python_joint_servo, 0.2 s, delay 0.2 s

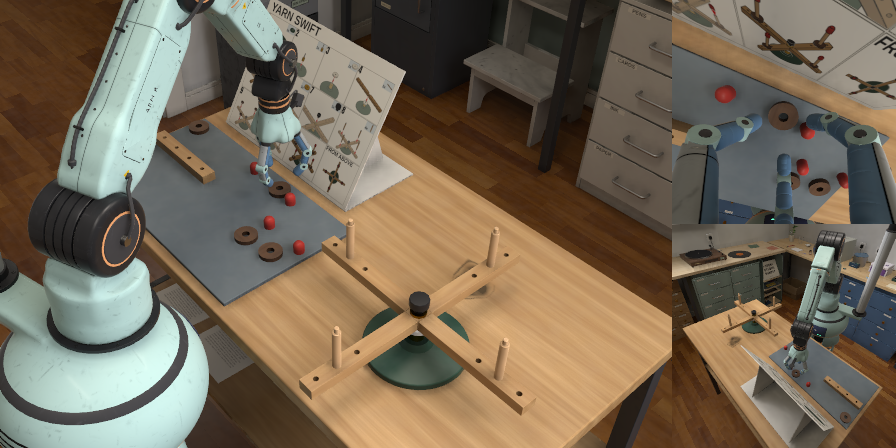R joints -8 35 104 -1 37 120, 487 67 66, -1 0 -100, -37 -93 0, 58, tips 0 -37 147, 32 19 146, -32 19 146. Torso joints 317. Base. Camera -504 -771 1039, 62 44 -65, 57 -82 -1
arm.servo_j([-0.134, 0.604, 1.821, -0.015, 0.648, 2.093])
arm.gripper.move(0.058)
arm.move_thumb(0.000, -0.037, 0.147)
arm.move_index(0.032, 0.019, 0.146)
arm.move_middle(-0.032, 0.019, 0.146)
torso.move(0.317)
base.move(0.000, 0.000, 0.000)

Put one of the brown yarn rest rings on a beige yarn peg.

arm.servo_j([-0.128, 0.630, 1.821, 0.006, 0.618, 2.071])
